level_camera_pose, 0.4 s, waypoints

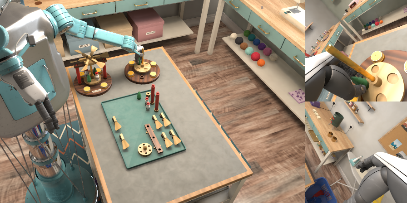R -266 593 500, 0 100 0, 71 0 -71, 96, tips 15 -12 123, 21 106 124, 4 106 125. L -35 1133 1409, 1 100 2, -41 3 -91, 14, tips 16 -32 124, 24 -61 126, 7 -61 125. Base. Camera 1208, 3 73 68, 100 -4 0
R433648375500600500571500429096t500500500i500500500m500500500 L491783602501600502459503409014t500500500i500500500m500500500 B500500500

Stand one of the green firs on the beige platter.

L491783602501600502459502409018t500503500i500497500m500498500
